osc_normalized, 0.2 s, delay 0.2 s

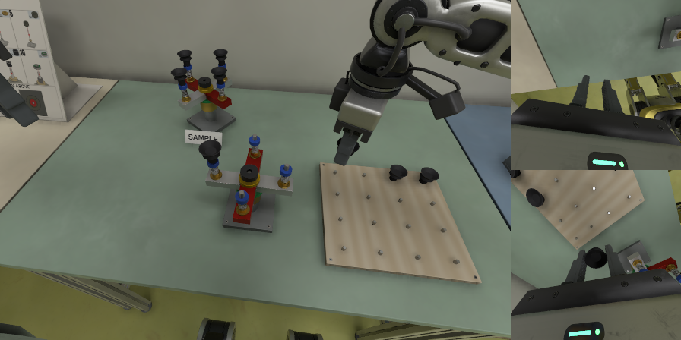R 411 -112 951, 1 0 -100, -91 41 -1, 34. L 330 349 1051, 0 0 -100, -38 -93 0, 25. Base. Camera 115 9 1242, 62 7 -78, 12 -99 0

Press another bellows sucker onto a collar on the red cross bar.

[-0.161, 0.239, 0.098, 0.000, 0.000, 0.000, 1.00, 0.000, 0.000, 0.000, 0.000, 0.000, 0.000, 0.55, 0.000, 0.000, 0.000]
